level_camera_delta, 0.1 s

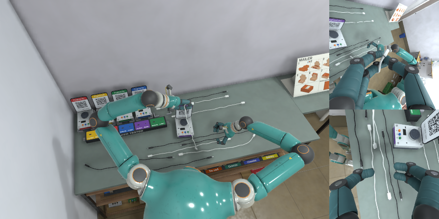R 300 1237 712, -53 83 15, -8 -22 97, 38, tips 0 -28 130, 12 27 130, -12 27 131. L 107 888 681, 77 57 29, 64 -72 -27, 0, tips 0 6 144, 12 -8 147, -12 3 144. Base. Camera 1388, -1 80 59, 100 1 0

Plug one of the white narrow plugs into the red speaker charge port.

R494479497500506517501t500501499i500500500m500500500 L517459508513500497501t500474483i500525486m500516490 B500500500
